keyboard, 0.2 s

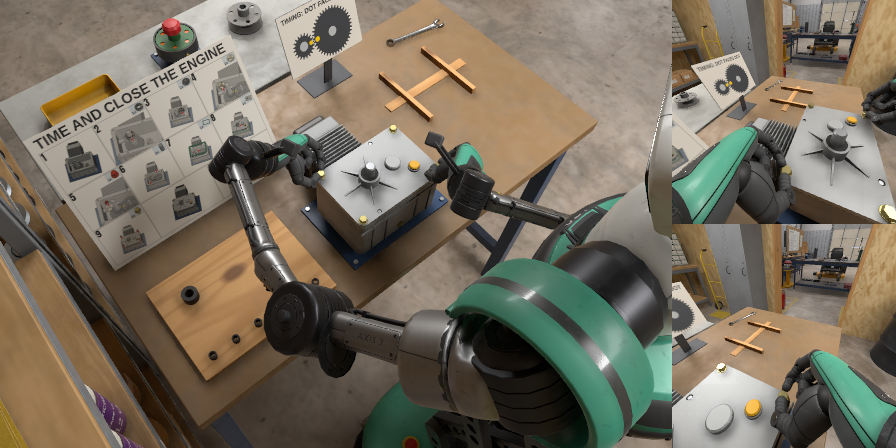R 199 916 659, -42 82 39, 68 0 73, 2, tips 20 35 107, 18 58 108, 6 45 63, -10 43 56, -22 42 51. L -25 918 640, 56 82 -13, -22 0 -98, 2, tips 17 -35 106, 19 -58 108, 6 -45 63, -10 -42 56, -22 -42 51. Base. Camera 1926, 0 87 50, 100 0 0

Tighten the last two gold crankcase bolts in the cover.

R> e4 x1 thumb 0 -14 9 index -3 14 9 L> r1 s1 e5 x2 thumb -2 13 7 index -3 -14 10
